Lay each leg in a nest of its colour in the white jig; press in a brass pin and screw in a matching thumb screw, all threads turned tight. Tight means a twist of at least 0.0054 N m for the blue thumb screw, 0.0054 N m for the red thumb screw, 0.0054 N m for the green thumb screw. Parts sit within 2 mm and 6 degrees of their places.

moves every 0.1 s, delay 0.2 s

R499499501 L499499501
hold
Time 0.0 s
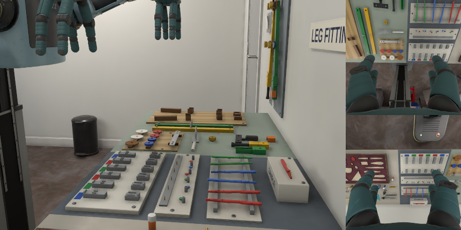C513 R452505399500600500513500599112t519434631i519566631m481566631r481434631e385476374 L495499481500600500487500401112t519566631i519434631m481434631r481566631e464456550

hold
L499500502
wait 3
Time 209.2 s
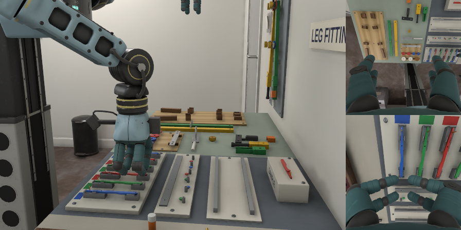C513 R481569403500600500519500598014t519485608i519516608m481515608r481484608e423472374 L513479519500600500488500401112t519566631i519434631m481434631r481566631e483438588

R523501504500532500500
R523501503500532499500
R523501503500532499500
R523502502500532499500
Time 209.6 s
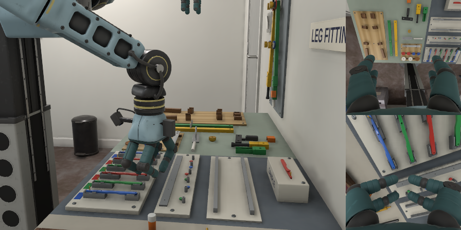C513 R489570404500600500554500584016t519484609i519516609m481516609r481484609e430475376 L513479519500600500488500401112t519566631i519434631m481434631r481566631e483438588

R521502502500529500500
R519501502500526500500
R515501502500520500500
R511501501500515500500
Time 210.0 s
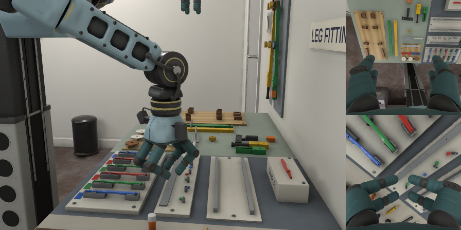C513 R496571405499600500580500560016t519484609i519516609m481516609r481484609e435478379 L513479519500600500488500401112t519566631i519434631m481434631r481566631e483438589

R506505501502508501500
R503510501505504502500
R500519501506501503500
R499524500505500502500e511509508
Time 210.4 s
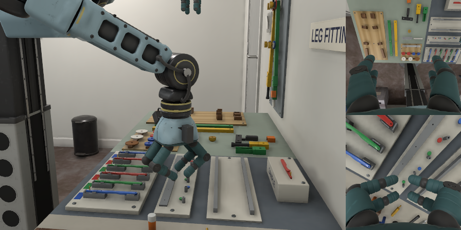C513 R499573405498600503587500549016t519484609i519516609m481516609r481484609e438479380 L512479519500600500488500401112t519566631i519434631m481434631r481566631e483438589

R499519500503500501500
hold
hold
R499500501
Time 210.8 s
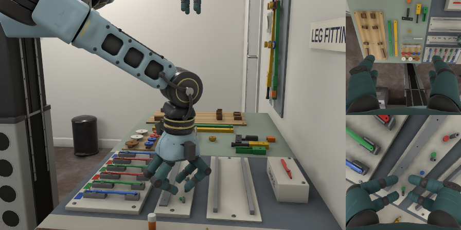C513 R500579405496600507587500549016t519484609i519516609m481516609r481484609e440482382 L513479519500600500488500401112t519566631i519434631m481434631r481566631e483438589

hold
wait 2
R499502500
R499504500
R499506500
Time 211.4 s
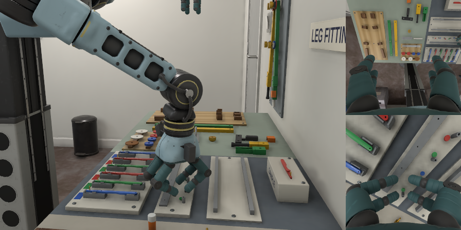C513 R500579405496600507587500549016t519484609i519516609m481516609r481484609e441482382 L513479519500600500488500401112t519566631i519434631m481434631r481566631e483438589

R499507501t500505500i500495500m500495500r500505500
hold
Rt500505500i500495500m500495500r500505500
Rt500505500i500495500m500495500r500505500
